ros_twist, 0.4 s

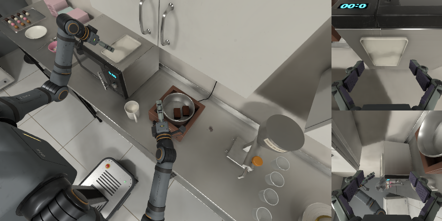R 545 -175 1217, 71 69 -15, -4 -18 -98, 106. L 651 292 1249, 58 -2 -81, -1 100 -3, 106. Camera 262 -368 1860, 40 23 -89, 60 -79 7

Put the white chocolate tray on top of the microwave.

finished: true
